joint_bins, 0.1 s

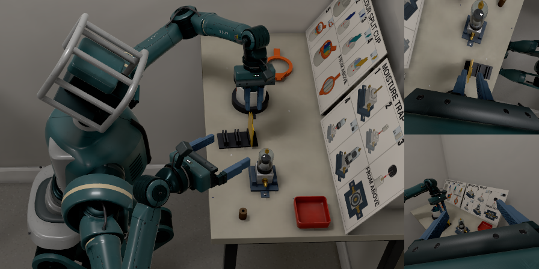R joints 79 80 -19 137 -85 57 23, 352 -196 1219, 80 59 -12, 61 -77 20, 110. L joints 101 45 -76 96 -70 96 -30, 463 160 999, 1 -30 -95, -100 -8 1, 23. Torso joints 264. Base. Camera 248 -1083 2274, 4 66 -75, 100 -4 1

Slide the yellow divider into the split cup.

128 128 128 128 128 128 128 255 128 128 128 128 128 128 127 53 128 128 128 128
